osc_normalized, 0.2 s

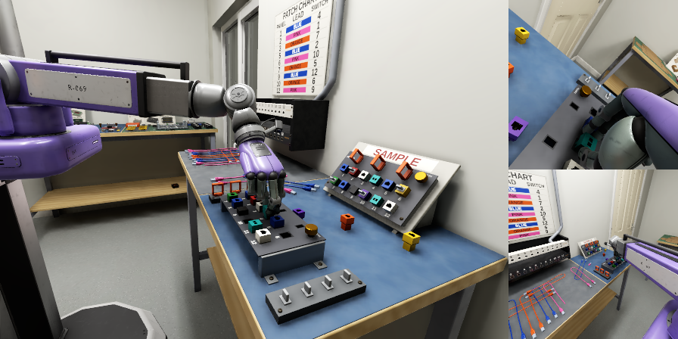R 606 -322 70, 3 -1 -100, 17 -99 2, 14, tips 15 31 121, 23 61 122, 6 61 123, -8 29 64, -17 31 57. Base. Camera 465 -751 285, 23 93 -29, 97 -24 2

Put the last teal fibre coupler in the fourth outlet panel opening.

[-0.005, 0.004, -0.031, 0.000, 0.000, 0.000, 0.68, 0.005, -0.050, 0.013, 0.000, 0.031, 0.006, 0.000, 0.037, 0.012, 0.006, 0.000, 0.006, 0.000, 0.000, 0.000, 0.000, 0.000, 0.000]
